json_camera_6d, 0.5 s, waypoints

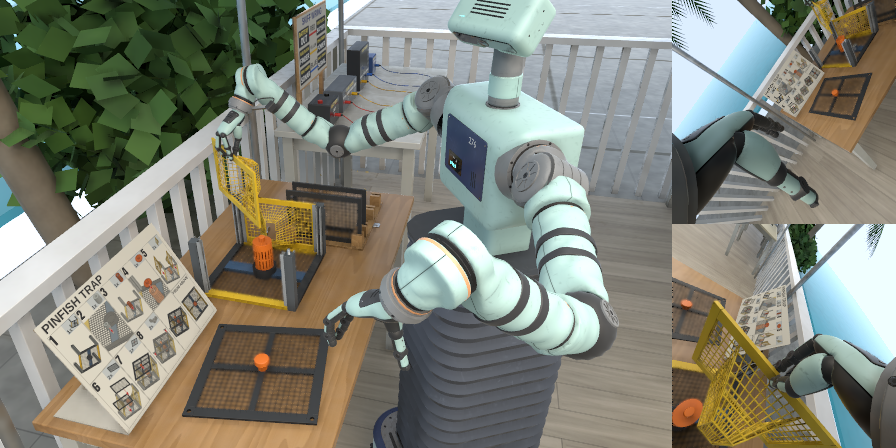R -278 -185 1451, 2 85 52, -72 37 -59, 0, tips 14 33 104, 20 47 107, 1 44 104. L 43 162 706, 2 86 51, 85 26 -45, 81, tips 13 10 103, 18 -89 104, 3 -90 105. Base. Camera 972, -2 -86 -52
{"right": {"position": [-0.278, -0.185, 1.451], "rotation": [0.698, 0.362, -0.618, -0.716, 0.373, -0.589], "gripper": 0.000, "thumb": [0.014, 0.033, 0.104], "index": [0.020, 0.047, 0.107], "middle": [0.001, 0.044, 0.104]}, "left": {"position": [0.043, 0.162, 0.706], "rotation": [0.520, -0.447, 0.728, 0.854, 0.255, -0.453], "gripper": 0.081, "thumb": [0.013, 0.010, 0.103], "index": [0.018, -0.089, 0.104], "middle": [0.003, -0.090, 0.105]}, "base": [0.000, 0.000, 0.000]}

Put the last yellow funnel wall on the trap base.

{"right": {"position": [-0.262, -0.113, 1.344], "rotation": [0.962, 0.125, -0.243, -0.273, 0.500, -0.822], "gripper": 0.000, "thumb": [0.016, 0.060, 0.091], "index": [0.017, 0.033, 0.102], "middle": [0.004, 0.034, 0.098]}, "left": {"position": [0.043, 0.163, 0.706], "rotation": [0.520, -0.448, 0.728, 0.854, 0.256, -0.453], "gripper": 0.081, "thumb": [0.013, 0.010, 0.103], "index": [0.018, -0.089, 0.104], "middle": [0.003, -0.090, 0.105]}, "base": [0.000, 0.000, 0.000]}
